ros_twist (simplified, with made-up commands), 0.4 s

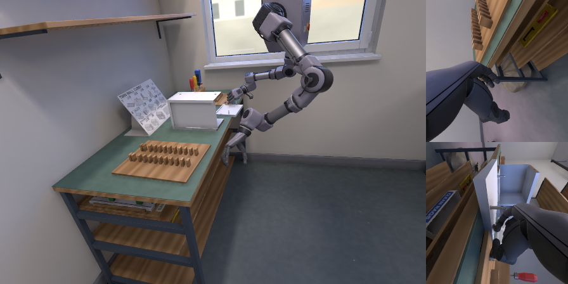R 476 -238 826, 80 17 -57, -6 97 22, 6, tips 15 31 109, 22 61 109, 5 44 74, -11 40 66, -27 37 60. L 108 501 816, -31 47 -83, -88 -48 6, 65, tips 15 -6 124, 24 -87 125, 5 -87 125, -14 -86 122, -36 -87 109. Base. Camera -267 1323 1417, 45 -76 -47, -88 -45 -11

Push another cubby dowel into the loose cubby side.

right_twist: {linear: {x: 0.006, y: 0.000, z: 0.040}, angular: {x: 0.00, y: 0.00, z: 0.00}}
right_gripper: {position: 0.006}
right_thumb: {thumb_x: 0.000, thumb_y: 0.000, thumb_z: 0.000}
right_index: {index_x: 0.000, index_y: 0.000, index_z: 0.000}
right_middle: {middle_x: 0.000, middle_y: 0.000, middle_z: 0.000}
right_ring: {ring_x: 0.000, ring_y: 0.000, ring_z: 0.000}
right_little: {little_x: 0.000, little_y: 0.000, little_z: 0.000}
left_twist: {linear: {x: 0.000, y: 0.000, z: 0.000}, angular: {x: 0.00, y: 0.00, z: 0.00}}
left_gripper: {position: 0.065}
left_thumb: {thumb_x: 0.000, thumb_y: 0.000, thumb_z: 0.000}
left_index: {index_x: 0.000, index_y: 0.000, index_z: 0.000}
left_middle: {middle_x: 0.000, middle_y: 0.000, middle_z: 0.000}
left_ring: {ring_x: 0.000, ring_y: 0.000, ring_z: 0.000}
left_little: {little_x: 0.000, little_y: 0.000, little_z: 0.000}
cmd_vel: {linear: {x: 0.000, y: 0.000}, angular: {z: 0.000}}
